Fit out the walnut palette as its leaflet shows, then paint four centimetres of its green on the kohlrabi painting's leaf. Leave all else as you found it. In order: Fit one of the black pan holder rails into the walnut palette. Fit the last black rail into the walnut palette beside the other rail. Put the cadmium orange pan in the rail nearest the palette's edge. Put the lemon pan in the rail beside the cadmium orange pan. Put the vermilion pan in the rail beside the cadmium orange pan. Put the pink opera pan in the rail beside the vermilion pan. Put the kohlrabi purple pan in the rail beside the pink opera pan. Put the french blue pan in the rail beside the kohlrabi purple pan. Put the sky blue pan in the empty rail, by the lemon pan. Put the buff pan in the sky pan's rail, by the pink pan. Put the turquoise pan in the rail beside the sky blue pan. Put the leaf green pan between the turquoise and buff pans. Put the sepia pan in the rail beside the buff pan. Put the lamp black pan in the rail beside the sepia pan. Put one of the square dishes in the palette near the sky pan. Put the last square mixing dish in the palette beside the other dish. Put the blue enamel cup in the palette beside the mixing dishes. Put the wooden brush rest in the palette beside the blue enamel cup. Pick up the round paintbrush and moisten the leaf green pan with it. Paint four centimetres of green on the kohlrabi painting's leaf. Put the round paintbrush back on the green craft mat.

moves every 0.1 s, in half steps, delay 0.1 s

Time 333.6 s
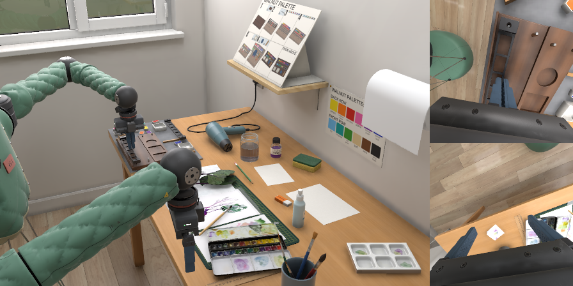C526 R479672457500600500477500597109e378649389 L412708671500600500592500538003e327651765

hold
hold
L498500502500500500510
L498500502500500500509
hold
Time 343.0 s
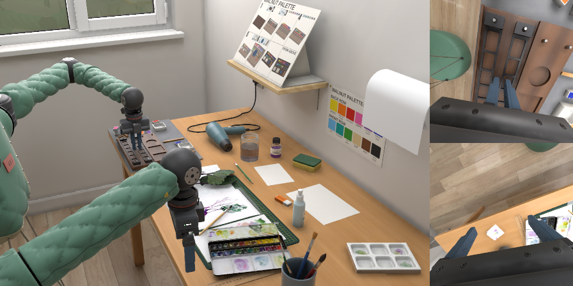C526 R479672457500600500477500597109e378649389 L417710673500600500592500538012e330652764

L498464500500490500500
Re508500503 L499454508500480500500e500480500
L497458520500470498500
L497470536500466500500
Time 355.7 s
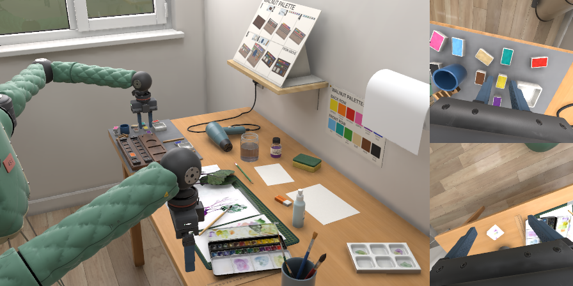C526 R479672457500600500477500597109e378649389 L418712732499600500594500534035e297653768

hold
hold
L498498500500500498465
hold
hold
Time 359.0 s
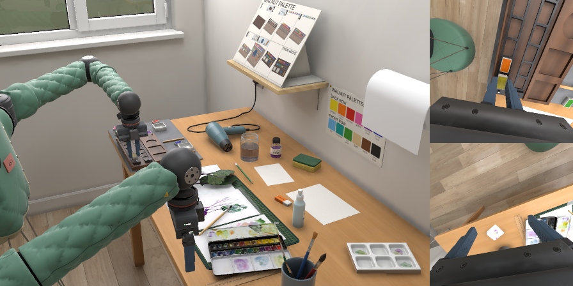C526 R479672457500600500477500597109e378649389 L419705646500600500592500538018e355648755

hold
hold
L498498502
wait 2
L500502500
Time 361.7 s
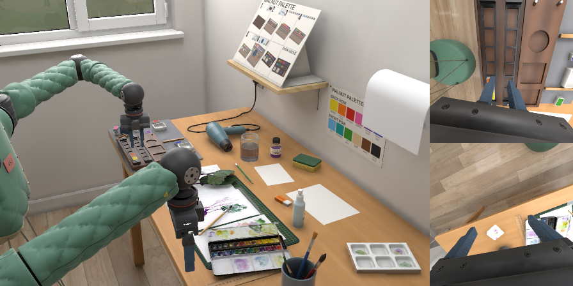C526 R479671457500600500477500597109e378649389 L420701664500600499599500515027e340648761

L507498602502534500500e439508515
L505498602502534500500e441508514
L505498606500534498500e440508511
L507498602500532498500e448502509
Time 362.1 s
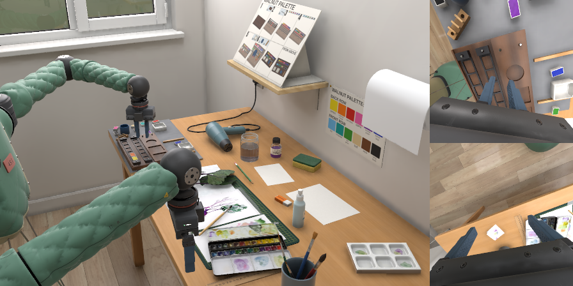C526 R479672457500600500477500597109e378649389 L422701687500600500599500488027e324649765

L507498602502532500500
L507498604502534500500
L505498604500534500500
L505498604500534498500
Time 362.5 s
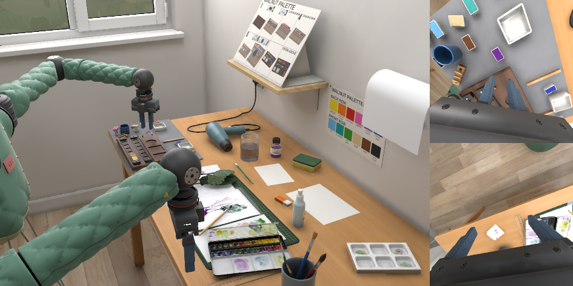C526 R479672457500600500477500597109e378649389 L424701709500600500593500464027e312650767

L505498602502534498500
L507498604502534500500e482498501
L507498602500534500500e490496501
L507498602500534498500e492502501
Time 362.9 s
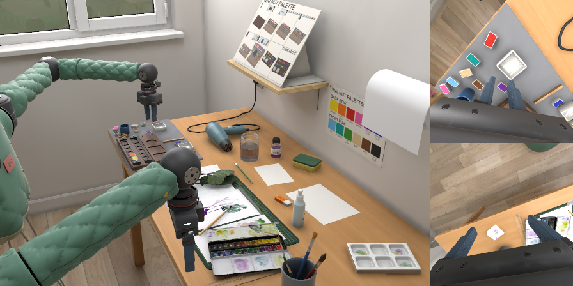C526 R479671457500600500477500597109e378649389 L426701732500600500581500441027e305651768

L504510583502532498500e498504500
L502524553502526500500
L500526526500518500500
L499516508
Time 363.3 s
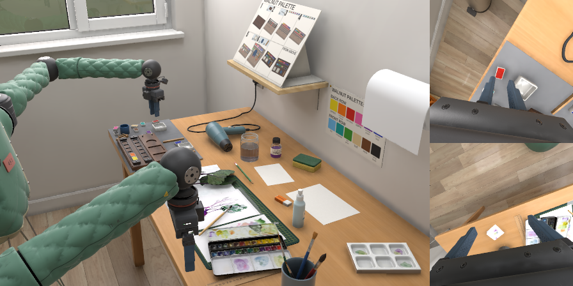C526 R479671457500600500477500597109e378648389 L427704750500600500565500424027e302651768

L498506500
hold
L498500500
hold
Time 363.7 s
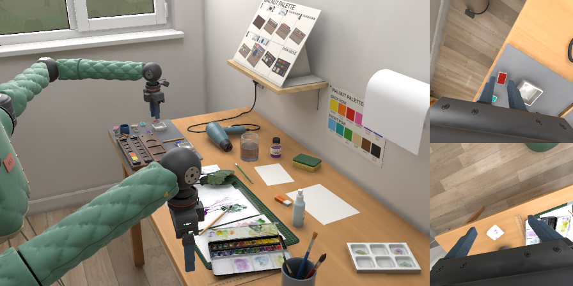C526 R479672457500600500477500597109e378648389 L427707751500600500562500422027e302652768

hold
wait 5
L500498498
hold
hold
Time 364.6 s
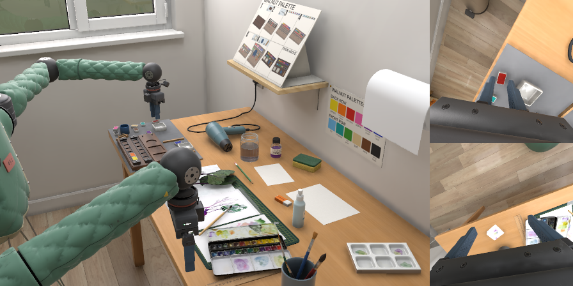C526 R479672457500600500477500597109e378648389 L428707751500600500562500422027e302652768

hold
L498506498
L498518498
L498524498
L498520500
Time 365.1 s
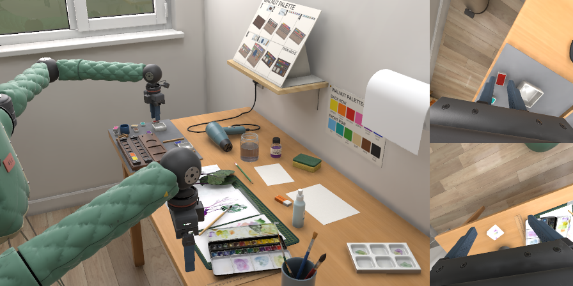C526 R479672457500600500477500597109e378648389 L428709750500600500562500422027e302652768

L498510500
L498502500
hold
hold
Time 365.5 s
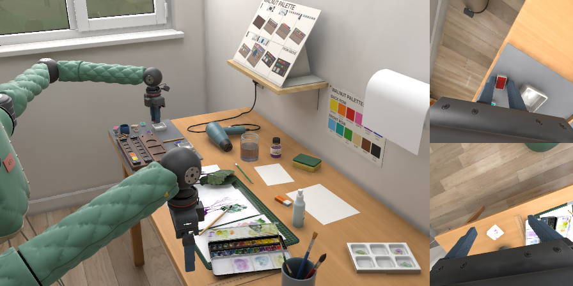C526 R479672457500600500477500597109e378648389 L428713750500600500562500422027e302653768

L500498500502500498473
hold
L498498500500500500500
hold
L498492500
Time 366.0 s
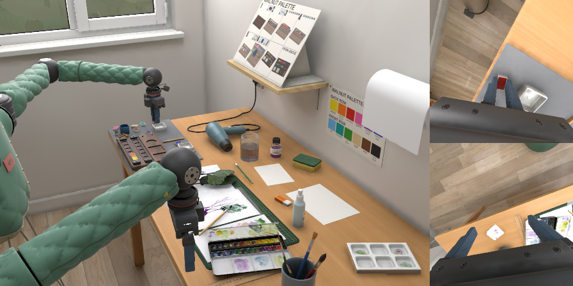C526 R479672457500600500477500597109e378648389 L428713750500600500562500422018e302653768

L498470500500494500500
L499446496500486500500
L495436477500476500500
L491444454500468500500
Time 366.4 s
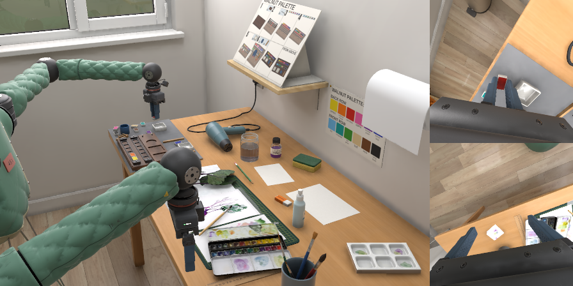C526 R479671457500600500477500597109e378648389 L428705749500600500568500427018e302652768

L486468427500464500500
L483488407500462500500e514492498
L481498398498462500500
L480498400498464500500
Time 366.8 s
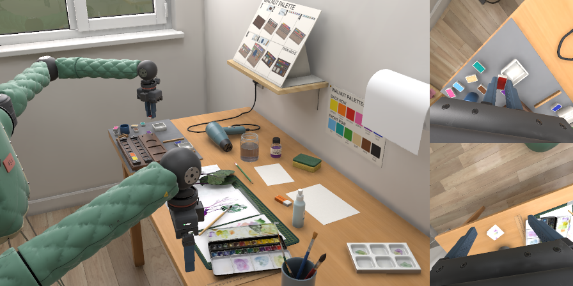C526 R479672457500600500477500597109e378649389 L425700732501600501585500448018e303650768

L481498396498464500500
L481498398498464500500
L481498398498462502500
L481498396498462502500e549492495
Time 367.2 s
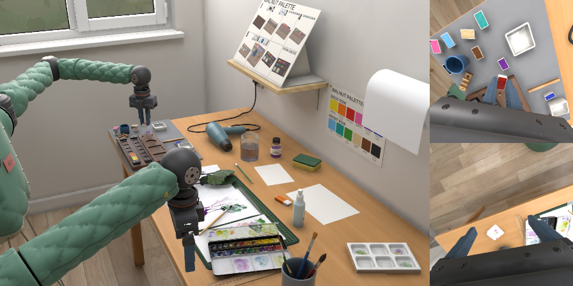C526 R479672457500600500477500597109e378649389 L421700710501600500597499474018e307650767

L483498398500464500500
L481498398500462500500
L480498400498464500500
L480498400498464500500e566494489
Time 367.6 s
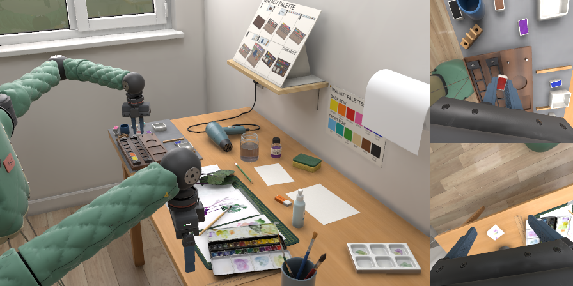C526 R479672457500600500477500597109e378649389 L417700687500600501600500502018e317649766

Re510498503 L481498398498462500500e575490483
L482502404498464500500e573492484
L486516431498468500500
L492524460498474500500
